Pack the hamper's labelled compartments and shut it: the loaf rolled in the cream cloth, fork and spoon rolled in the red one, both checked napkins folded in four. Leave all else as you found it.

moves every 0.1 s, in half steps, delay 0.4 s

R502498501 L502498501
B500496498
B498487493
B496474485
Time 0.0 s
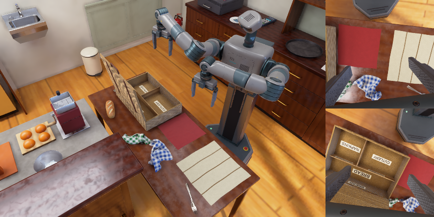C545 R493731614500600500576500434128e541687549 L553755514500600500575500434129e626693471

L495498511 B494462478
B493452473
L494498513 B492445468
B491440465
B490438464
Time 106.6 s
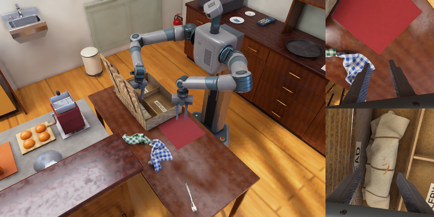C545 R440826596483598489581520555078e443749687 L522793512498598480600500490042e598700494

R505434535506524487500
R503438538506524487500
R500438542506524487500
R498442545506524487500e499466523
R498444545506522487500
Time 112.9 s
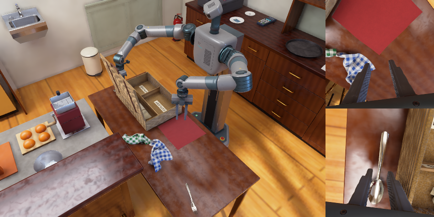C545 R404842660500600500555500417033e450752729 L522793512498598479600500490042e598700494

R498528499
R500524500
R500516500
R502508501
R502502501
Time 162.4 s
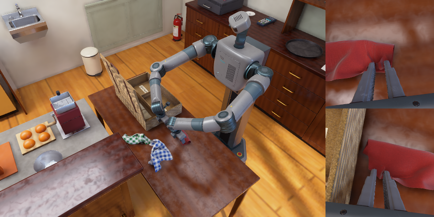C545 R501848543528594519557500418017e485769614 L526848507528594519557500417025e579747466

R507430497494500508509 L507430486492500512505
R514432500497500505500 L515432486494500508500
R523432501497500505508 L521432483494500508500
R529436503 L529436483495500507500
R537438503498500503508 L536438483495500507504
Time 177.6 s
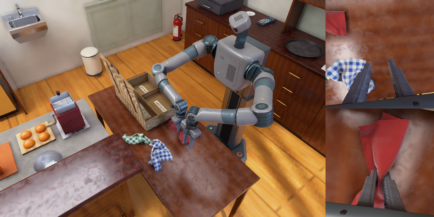C545 R523850532500600500583500556015e487767607 L529804466493600495556500417040e614714447

R501500503500500500497
R501498503500500500497
R501500503500500500497
R502498501500500500497
R502500501500500500497
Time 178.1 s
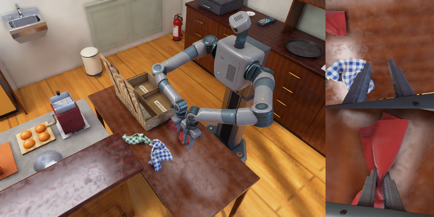C545 R523850532500600500583500556015e487767607 L529804466493600495556500417040e614714447

hold
R501500503498500499497
hold
R501500503500500500497
R502492501
R503482499500500500497
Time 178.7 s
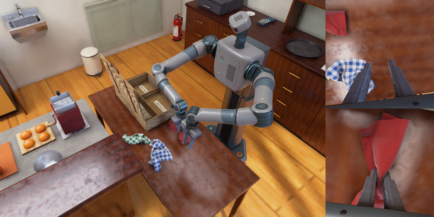C545 R523850532500600500583500556015e487767607 L529804466493600495556500417040e614714447

R504466498500500500497
R505450496500500500497
R505438496500500500497e494462488
R506434495500500500497e492458490
R505432496500500500497
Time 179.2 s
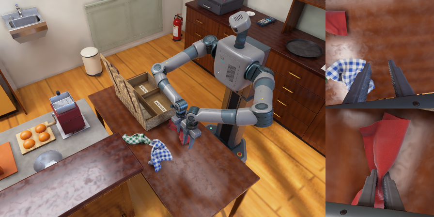C545 R523849532500600500582500557014e487766607 L529804466493600495556500417040e614714447

R506434499
R504432501500500500497
R506434502
R506432502500500500497
R508434503
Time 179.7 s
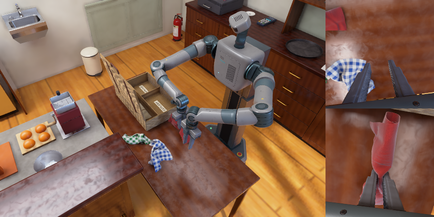C545 R524836531500600500583500556013e486759606 L529804466493600495556500417040e614714447

R508434503
R507434505
R507434505
R508434506
R508440506
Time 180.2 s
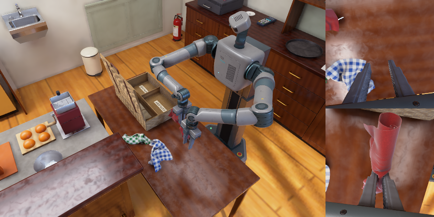C545 R525822530500600500582500557013e484751605 L529804466493600495556500417040e614714447

R507452507
R504468505
R502482504
hold
hold
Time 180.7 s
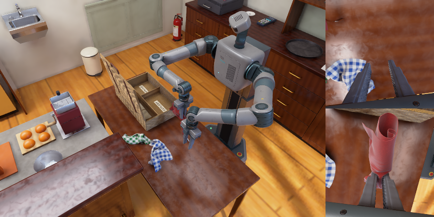C545 R527809531500600500582500557012e484743604 L529804466493600495556500417040e614714447

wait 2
R502498504500500500494
R501498503500500500494
hold
R501498503
hold
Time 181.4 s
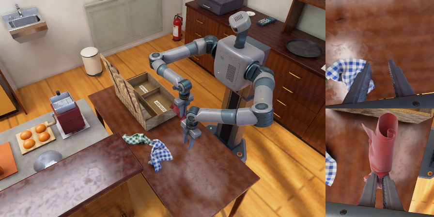C545 R527806531500600500582500557012e484741604 L529804466493600495556500417040e614714447

R502498504497500501490
hold
hold
R501498503500500500500
hold
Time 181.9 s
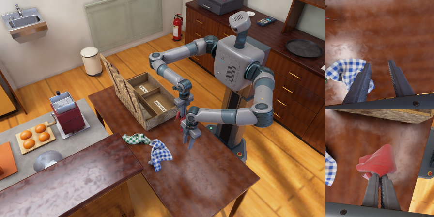C545 R527806531500600500582500557006e484741604 L529804466493600495556500417040e614714447

hold
hold
hold
R502498501497500498500e496500509
R502498501492500494500e493502517
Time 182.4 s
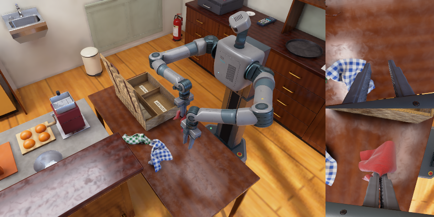C545 R527806531500600500583500556004e483741604 L529804466493600495556500417040e614714447

R501500503487500491500
R501500503482500488500
R501498503480500486500
R501500503479500485500
R502500504479500485500
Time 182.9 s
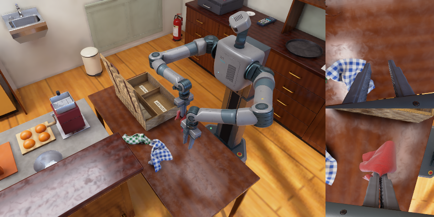C545 R527806531501600498583500556004e483741605 L529804466493600495556500417040e614714447

R503500502479500485500
R501500503480500486500
R502498501480500486500
R502498501479500485500
R502498501479500485500
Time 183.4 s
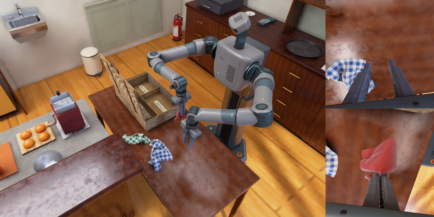C545 R527806531511598484583500556003e480746616 L529804466493600495556500417040e614714447

R501498503479500485500
R502496504479500485500
R502496504479500485500
R502496501479500485500
R502496501479500485500
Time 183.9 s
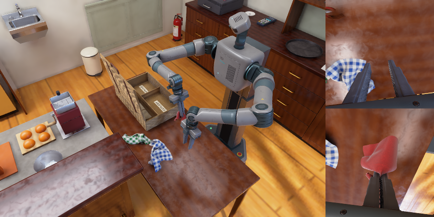C545 R527807531520593470583500556003e478753628 L529804466493600495556500417040e614715447

R502496501479500485500
R502498504482500488500
R501498503487500491500
hold
R502496501
